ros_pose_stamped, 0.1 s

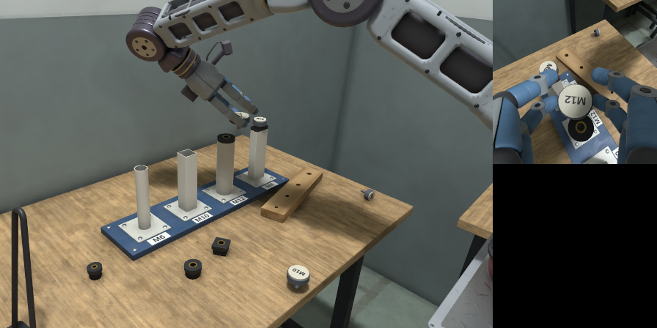R 902 70 975, -37 -67 -64, -87 50 -2, 38, tips 18 -27 147, 18 27 146, -18 29 147, -18 -28 147. Base. Camera 318 695 1261, 60 -67 -44, -72 -69 6
pose: {position: {x: 0.9020, y: 0.0702, z: 0.9749}, orientation: {x: 0.449, y: -0.787, z: 0.220, w: 0.361}}
gripper: {position: 0.0379}
thumb: {thumb_x: 0.0184, thumb_y: -0.0270, thumb_z: 0.1468}
index: {index_x: 0.0184, index_y: 0.0270, index_z: 0.1464}
middle: {middle_x: -0.0184, middle_y: 0.0288, middle_z: 0.1471}
ring: {ring_x: -0.0184, ring_y: -0.0285, ring_z: 0.1467}
base: {forward: 0.0000, left: 0.0000, turn_left: 0.000}

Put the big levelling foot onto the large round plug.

pose: {position: {x: 0.9030, y: 0.0710, z: 0.9718}, orientation: {x: 0.450, y: -0.786, z: 0.217, w: 0.364}}
gripper: {position: 0.0383}
thumb: {thumb_x: 0.0184, thumb_y: -0.0272, thumb_z: 0.1468}
index: {index_x: 0.0184, index_y: 0.0272, index_z: 0.1471}
middle: {middle_x: -0.0184, middle_y: 0.0188, middle_z: 0.1441}
ring: {ring_x: -0.0184, ring_y: -0.0195, ring_z: 0.1447}
